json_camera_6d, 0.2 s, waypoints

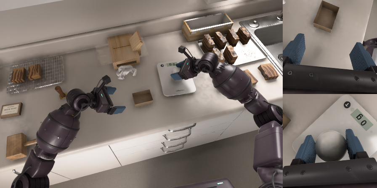R 179 -113 937, -61 12 78, 43 -78 46, 61. L -108 26 811, 72 3 69, 44 76 -49, 94. Camera 820, -4 -53 -85
{"right": {"position": [0.179, -0.113, 0.937], "rotation": [-0.661, -0.620, -0.422, 0.434, -0.775, 0.459], "gripper": 0.061}, "left": {"position": [-0.108, 0.026, 0.811], "rotation": [0.536, -0.654, -0.534, 0.439, 0.756, -0.486], "gripper": 0.094}}

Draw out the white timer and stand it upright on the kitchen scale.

{"right": {"position": [0.179, -0.111, 0.940], "rotation": [-0.660, -0.620, -0.423, 0.434, -0.775, 0.459], "gripper": 0.055}, "left": {"position": [-0.107, 0.026, 0.811], "rotation": [0.536, -0.654, -0.534, 0.439, 0.756, -0.486], "gripper": 0.094}}
